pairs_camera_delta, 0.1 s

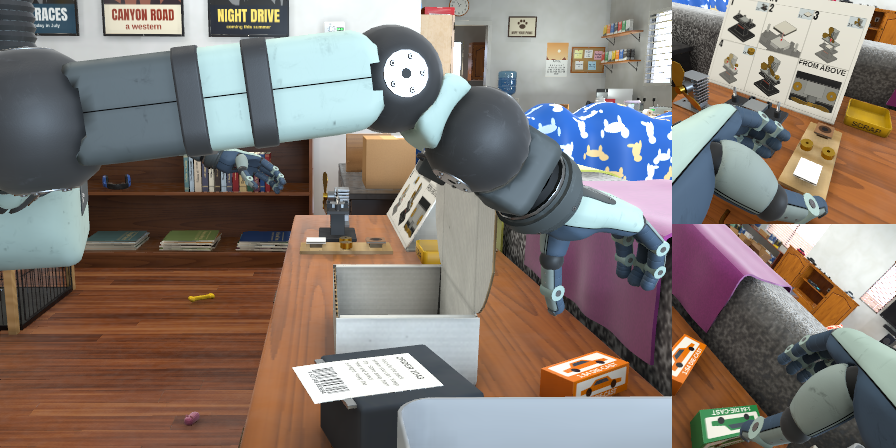R 217 52 571, 22 85 49, 91 -36 21, 60, tips 13 3 105, 18 76 106, 3 75 105, -10 76 102. L -141 -83 1384, 60 67 -45, -68 12 -72, 60, tips 12 -3 105, 17 -75 106, 3 -76 105, -11 -76 102. Base. Camera 1018, 0 -98 -19

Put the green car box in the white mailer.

R: position x=+2 y=+9 z=+4 rotation rx=-6.5 ry=-5.9 rz=-2.4 grip=+1 thumb thumb_x=+0 thumb_y=+0 thumb_z=+0 index index_x=+0 index_y=-1 index_z=+0 middle middle_x=+0 middle_y=+1 middle_z=+0 ring ring_x=+0 ring_y=+0 ring_z=+0 | L: position x=+0 y=+0 z=+0 rotation rx=-0.1 ry=+0.0 rz=+0.0 grip=+1 thumb thumb_x=+0 thumb_y=+0 thumb_z=+0 index index_x=+0 index_y=+0 index_z=+0 middle middle_x=+0 middle_y=+0 middle_z=+0 ring ring_x=+0 ring_y=+0 ring_z=+0 | base forward=+0 left=+0 turn_left=+0.0
